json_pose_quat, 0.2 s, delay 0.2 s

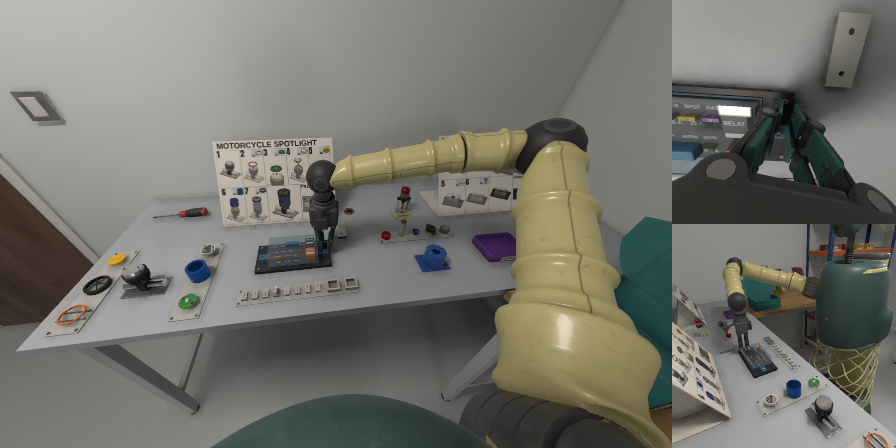R 635 -179 33, 0 0 -100, -43 -90 0, 14. Base. Head -20 39. Camera 131 -31 534, 73 -27 -63, -34 -94 0
{"arm": {"position": [0.635, -0.179, 0.033], "rotation": [0.001, 0.976, -0.220, -0.002], "gripper": 0.014}, "base": [0.000, 0.000, 0.000], "head": [-0.350, 0.680]}

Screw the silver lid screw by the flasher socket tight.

{"arm": {"position": [0.625, -0.186, 0.033], "rotation": [0.001, 0.858, -0.514, 0.000], "gripper": 0.000}}
